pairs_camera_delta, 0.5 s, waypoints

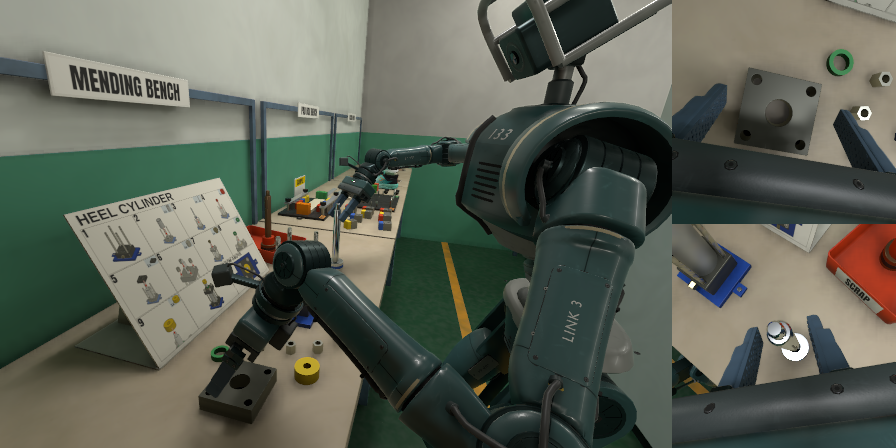R 5 -27 955, -58 81 -11, -54 -28 80, 46. L -154 212 508, -53 77 37, 25 -28 93, 107. Base. Camera 430, 5 -95 -30

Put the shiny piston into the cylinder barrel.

R: position x=+0 y=+0 z=+0 rotation rx=+0.2 ry=-0.2 rz=-0.1 grip=-40 | L: position x=+0 y=+0 z=+0 | base forward=+0 left=+0 turn_left=+0.0
